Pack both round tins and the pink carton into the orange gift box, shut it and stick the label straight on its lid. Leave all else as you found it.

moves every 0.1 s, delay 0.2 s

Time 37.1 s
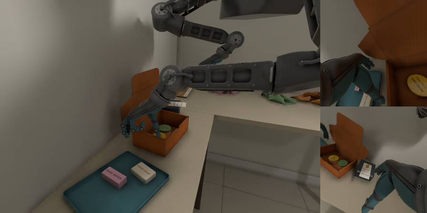C523 R556555456496599488406501535096t515488623i521606624m504606625r487607622e504483484 L483579376500600499599500490092t515507625i524400625m506400626r490460566e586510331

L471506460501522499500
L472506462500520500500
L479504471500516501500
L486503482501512501500
L493502492501507500500
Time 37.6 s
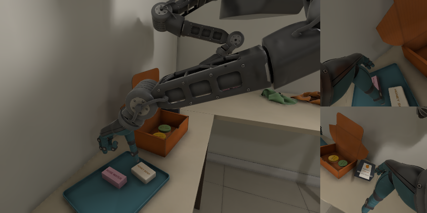C523 R556555456496599488406500535096t515488623i521606624m504606625r487607622e504483484 L468582355500600499588499453092t515507625i524400625m506400626r490460566e568497322

hold
hold
hold
L501500500
hold
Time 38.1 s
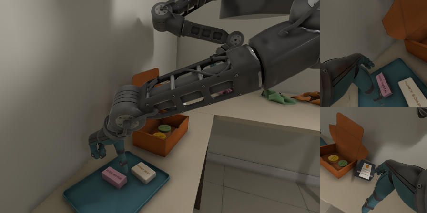C523 R556555456496599488406501535096t515488623i521606624m504606625r487607622e504483484 L464583350500600500582500443092t515507625i524400625m506400626r490460566e564497324

L501500499
hold
hold
hold
L500511500
L501521501500501500500
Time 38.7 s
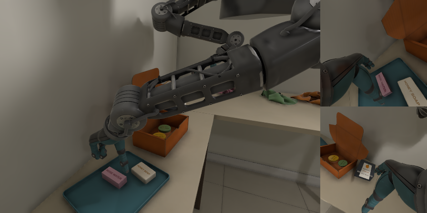C523 R556555456496599488406501535096t515488623i521606624m504606625r487607622e504483484 L465583350500600499582500443092t515507625i524400625m506400626r490460566e564497324

L502529502
L501528501
L500524499
L500518500
L500510500
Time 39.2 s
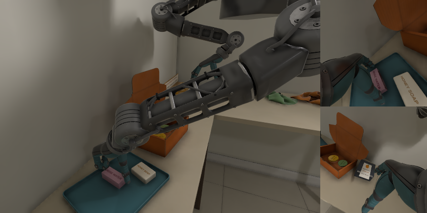C523 R556555456496599488406500535096t515488623i521606624m504606625r487607622e504483484 L465594350500600500582500442092t515507625i524400625m506400626r490460566e562502329

hold
hold
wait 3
Lt500496500i500505500m500504500
hold
Li500504500m500504500
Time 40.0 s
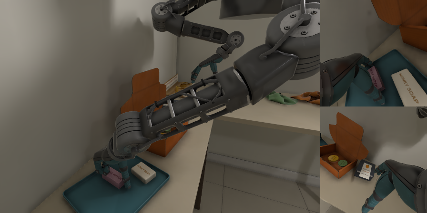C523 R556555456496599488406501535096t515488623i521606624m504606625r487607622e504483484 L465598350500600500582500442092t515507625i524400625m506400626r490460566e561504332

Lt500497500i500504500m500504500
Lt500496500i500504500m500504500
Li500504500m500505500
Lt500497500i500504500m500505500
Lt500497500i500504500m500505500
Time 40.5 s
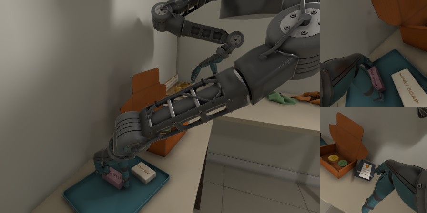C523 R556555456496599488406501535096t515488623i521606624m504606625r487607622e504483484 L465598350500600500582500442078t515500625i524408626m506407626r490460566e561504332

Lt500497500i500504500m500505500
Lt500501500i500499500m500500499
Lt500496500i500501500m500501499r500500499
Lt500491500i500503500m500503499r500500497
L500498500i500504500m500504500
L500490500t500492500i500505500m500505500r500500497
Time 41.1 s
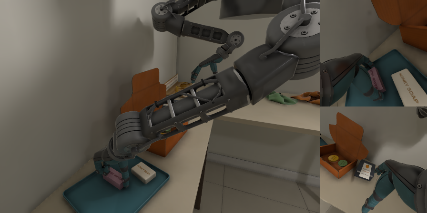C523 R556555456496599488406501535096t515488623i521606624m504606625r487607622e504483484 L465598350500600500582500442072t515498625i524411625m506411625r490460566e561504332

L500480501500499500500t500492500i500506500m500506500r500500497
L502468504500496500500
L505461508500491500500r500500497
L510462516500486500500e522485479
L514468523500482500500t500490501r500499497e527498490
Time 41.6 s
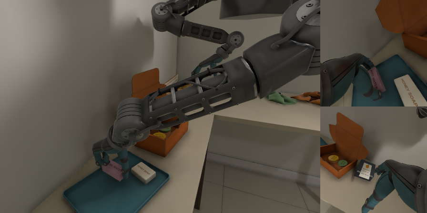C523 R556555456496599488406501535096t515488623i521606624m504606625r487607622e504483484 L466588351499600499584500445070t515497624i524412625m506412625r490459561e563501327

L518475530501479500500e531512501
L524482536501478500500e532519509
L528488541500479500500i499504500r500499498
L531495544500482500500
L532500545500484500500
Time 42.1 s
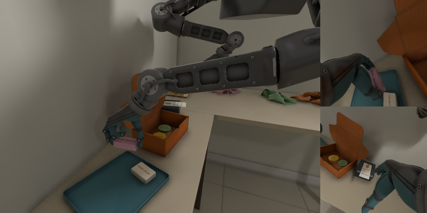C523 R556555456496599488406501535096t515488623i521606624m504606625r487607622e504483484 L475575364500600500597500476070t515497625i524412625m506412625r490458557e577501323

L533503545500485500500
L532503546500484500500
L530503548500483500500
L527503549499482500500
L524502550499481500500
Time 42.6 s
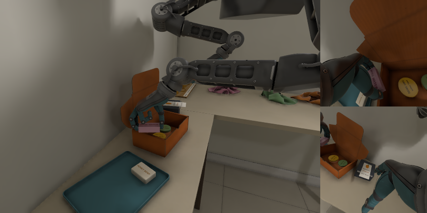C523 R556555456496599488406501535096t515488623i521606624m504606625r487607622e504483484 L491575387500600500600500505070t515497625i523412625m506412625r490458556e591513336

L522501550500480500500e512521553
L519500547500481500500
L516501540499484500500
L512501529499488500500
L508500518500493500500
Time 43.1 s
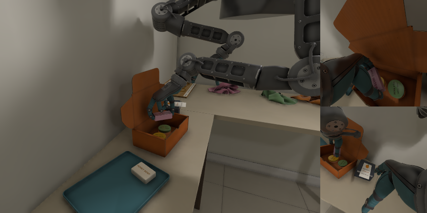C523 R556555456496599488406501535096t515488623i521606624m504606625r487607622e504483484 L503576412500600500593500537070t515497625i523412625m506412625r490458556e599525362

L503500507500497500500
hold
hold
hold
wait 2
L499500500
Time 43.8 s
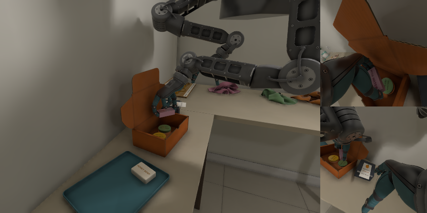C523 R556555456496599488406501535096t515488623i521606624m504606625r487607622e504483484 L505576418500600499589501545070t515497625i523412625m506412625r490458556e600527372

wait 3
L500507500
L499516500
L499525499
L499529498500499500500
L500528498
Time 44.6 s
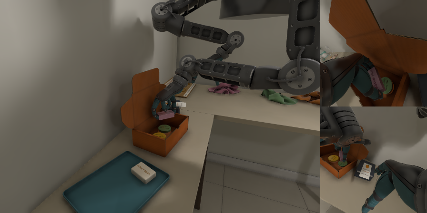C523 R556555456496599488406501535096t515488623i521606624m504606625r487607622e504483484 L505580418500600499589501545070t515497625i523412625m506412625r490458556e600527372

L500523499e496500499
L500517500
L500512500
L500506500
hold
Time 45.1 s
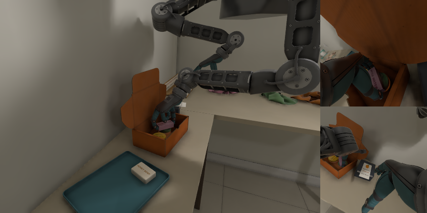C523 R556555456496599488406500535096t515488623i521606624m504606625r487607622e504483484 L505592417500600499589501546070t515497625i523412625m506412625r490458556e599527373

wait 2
Lt501493500i500503500m500503500r500499500
Lt500498500i500501500m500501500r500499500
Lt500501500i500499500m500499500r500501500
Lt500503500i500497500m500497500r500501500
Lt500505500i500495500m500495500
Lt500508500i500490500m500490500r500501504
Lt500504500i500492500m500492500r500502506
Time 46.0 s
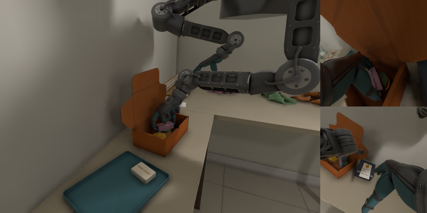C523 R556555456496599488406501535096t515488623i521606624m504606625r487607622e504483484 L505593417500600499589500546075t515500624i524410625m506410625r490458556e598527373

Li500496500m500496500r500502506
L500498500r500501506
L500489501r500500504
L500478501
L501462500
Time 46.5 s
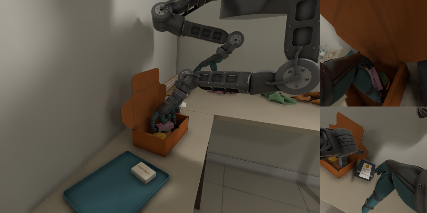C523 R556555456496599488406501535096t515488623i521606624m504606625r487607622e504483484 L505592417500600499589501546088t515505625i524402625m506402625r490460564e598527373

L501453496500498500500r500500501
L497459480500491500500e503499497
L491475463499483500500e499500497
L486491449499477500500e497501499
L484501445500475500500e495501501
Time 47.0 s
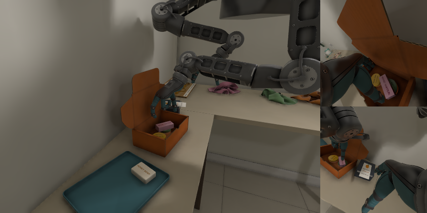C523 R556555456496599488406501535096t515488623i521606624m504606625r487607622e504483484 L504574413500600500585500553088t515505625i524402625m506402625r490460566e601527372

L485506446500476500500e493501502
L486506450499478501500e488501496
L489504462499483501500e488501494
L492503474499489500500e491500496
L497501488500494500500e495500500
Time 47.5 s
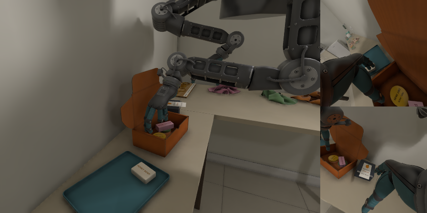C523 R556555456496599488406501535096t515488623i521606624m504606625r487607622e504483484 L497575387499600499557501582088t515505625i524402625m506402625r490460566e598527371

hold
L500500500
hold
hold
L500508501t500495500i500505500m500505500
L501516500
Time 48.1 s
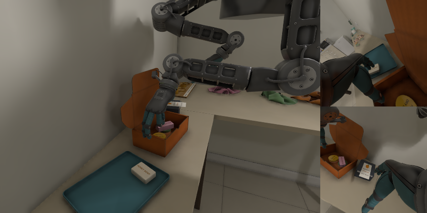C523 R556555456496599488406501535096t515488623i521606624m504606625r487607622e504483484 L496575382499600499551501586088t515505625i524402625m506402625r490460566e595527370

L502521500i500505500m500505500
L502522500501500500500t499496500i500505500m500505500
L501520501t499496500i500505500m500505500
L501516500t500496500i500505500m500505500
L501509500t500496500i500505500m500505500
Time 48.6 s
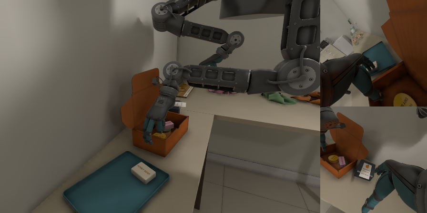C523 R556555456496599488406501535096t515488623i521606624m504606625r487607622e504483484 L496583382499600499551501586076t515499625i524408625m506408625r490460566e596527371

Lt500496500i500505500m500505500
Lt500496500i500505500m500505500
Lt500496500i500505500m500505500
Lt500496500i500505500m500505500
Lt500496500i500505500m500505500
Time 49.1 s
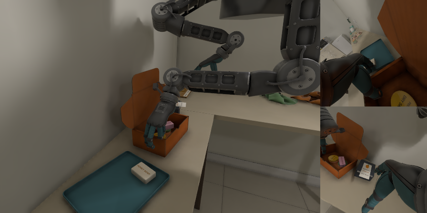C523 R556555456496599488406501535096t515488623i521606624m504606625r487607622e504483484 L496587382499600500551500586062t515493625i523416625m506416625r490460566e596527371

Lt500496500i500505500m500505500
Lt500496500i500505500m500505500
Lt500496500i500505500m500505500
Lt500496500i500505500m500505500
Lt500495500i500505500m500505500
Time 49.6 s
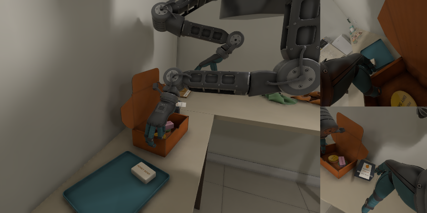C523 R556555456496599488406501535096t515488623i521606624m504606625r487607622e504483484 L496587382499600500551500586048t515487625i523424625m506424625r490460566e596527371

Lt500495500i500505500m500505500
Lt500495500i500505500m500505500
Lt500495500i500505500m500505500
Lt500495500i500505500m500505500
Lt500495500i500505500m500505500
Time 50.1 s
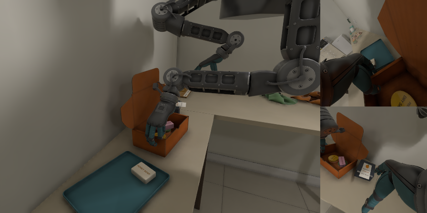C523 R556555456496599488406501535096t515488623i521606624m504606625r487607622e504483484 L496587382499600500551500586034t515481625i523432625m506432625r490460566e596527371

Lt500494500i500505500m500505500
Lt500494500i500505500m500505500
Lt500494500i500505500m500505500
Lt500494500i500506500m500505500
Lt500494500i500501500m500501500
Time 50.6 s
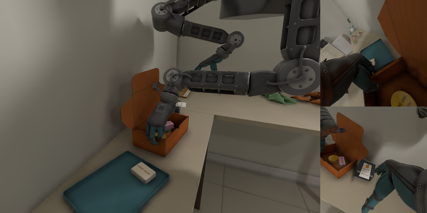C523 R556555456496599488406501535096t515488623i521606624m504606625r487607622e504483484 L496587382499600500551500586018t515473625i524440626m506439625r490460566e596527371

Lt500494500
Lt500494500
L499500500t500498499i500502499m500501499
L497500500500503500500t500494498i499505499m500504499r500500499
L495499500500507500500t501489496i499507498m500506498r500500497
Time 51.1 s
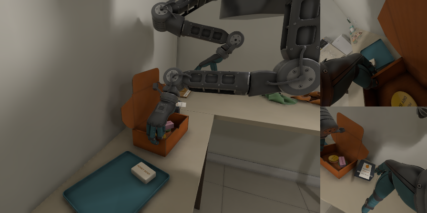C523 R556555456496599488406501535096t515488623i521606624m504606625r487607622e504483484 L496587382499600500551500586008t515465625i524442626m506442626r490460566e596527371

L492498500500512500500t501487495i499507497m500506497
L490498501500516500500r500500497
L489498502500519500500t501487496i499507498m500505498r500500497
L489499502500520500500e495495478
L489500503500520500500i498509498r500500497e494494477
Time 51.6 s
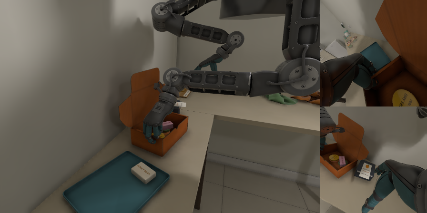C523 R556555456496599488406501535096t515488623i521606624m504606625r487607622e504483484 L493587383499600500563500578005t516464624i524443625m506444625r490460563e595527367

L489500504500520500500
L490499505500520500500t498487496r500499497
L491499505500520500500
L490499505500520500500t497487495m500502499r500499498
L491500505500520500500
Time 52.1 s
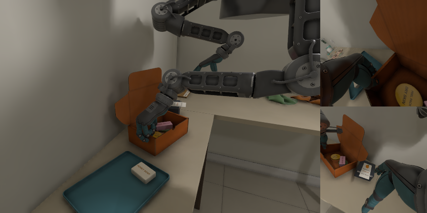C523 R556555456496599488406501535096t515488623i521606624m504606625r487607622e504483484 L488586384499600499586501551005t518464625i524442626m506446624r490460559e592524357

L491500507501520500500
L492500508501520500500t496487495m499501499r500499499
L491500509500520500500
L491499511500520500500
L491499514500520499500
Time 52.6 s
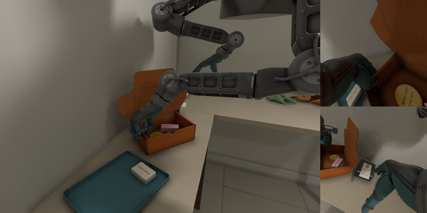C523 R556555456496599488406501535096t515488623i521606624m504606625r487607622e504483484 L483586388499600500598501519005t517464624i524443626m506446625r490458557e587521349

L492500514501519499500
L495500510501512500500
hold
L501500501500501500500
hold
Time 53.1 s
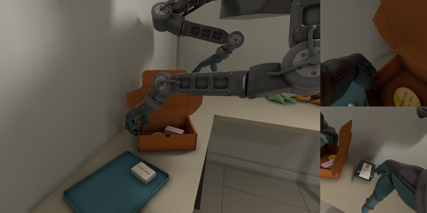C523 R556555456496599488406500535096t515488623i521606624m504606625r487607622e504483484 L479586394499600500599500488005t515464624i524443626m506445624r490458556e580518343

hold
L498499507500508500500
L496499514500516500500
L494499518500520500500
L495500518500520499500
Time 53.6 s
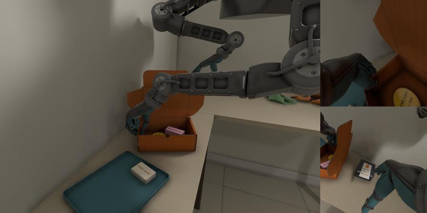C523 R556555456496599488406501535096t515488623i521606624m504606625r487607622e504483484 L479586395499600500599501484005t515464624i524443626m506445624r490458556e579517343

L498500518500520499500
L499500518500520500500
L500499518501520500500
L501499518501520500500i499509496m501501500r500499500
L502499517500520500500e478489496
